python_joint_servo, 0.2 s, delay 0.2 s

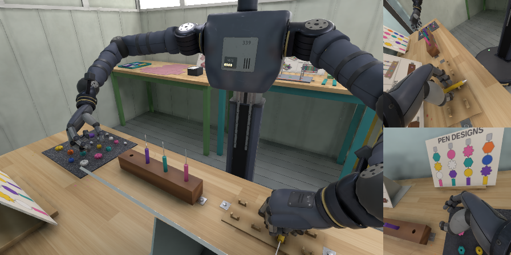R joints 64 80 -85 101 -68 21 -151, 540 -325 81, 9 74 -67, 97 -21 -10, 32, tips 15 23 124, 24 70 125, 6 70 125, -10 40 66, -21 39 60. L joints 63 40 -65 63 107 -89 -75, 547 238 25, -18 2 -98, 12 99 0, 19, tips 15 -29 124, 24 -63 126, 6 -64 125, -10 -40 66, -21 -39 60. Torso joints 710. Base. Camera 885 204 407, -79 -41 -46, -45 89 -3
right.servo_j([1.116, 1.401, -1.478, 1.763, -1.187, 0.361, -2.627])
right.gripper.move(0.032)
right.move_thumb(0.015, 0.023, 0.124)
right.move_index(0.024, 0.070, 0.125)
right.move_middle(0.006, 0.070, 0.125)
right.move_ring(-0.010, 0.040, 0.066)
right.move_little(-0.021, 0.039, 0.060)
left.servo_j([1.106, 0.692, -1.127, 1.104, 1.865, -1.545, -1.315])
left.gripper.move(0.019)
left.move_thumb(0.015, -0.029, 0.124)
left.move_index(0.024, -0.063, 0.126)
left.move_middle(0.006, -0.064, 0.125)
left.move_ring(-0.010, -0.040, 0.066)
left.move_little(-0.021, -0.039, 0.060)
torso.move(0.710)
base.move(0.000, 0.000, 0.000)

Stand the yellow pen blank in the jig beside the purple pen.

right.servo_j([1.117, 1.401, -1.478, 1.764, -1.190, 0.361, -2.624])
right.move_thumb(0.015, 0.023, 0.125)
left.servo_j([1.098, 0.688, -1.127, 1.096, 1.860, -1.539, -1.325])
left.gripper.move(0.006)
left.move_thumb(0.015, -0.035, 0.124)
left.move_index(0.024, -0.054, 0.125)
left.move_middle(0.007, -0.056, 0.125)
left.move_ring(-0.010, -0.040, 0.065)
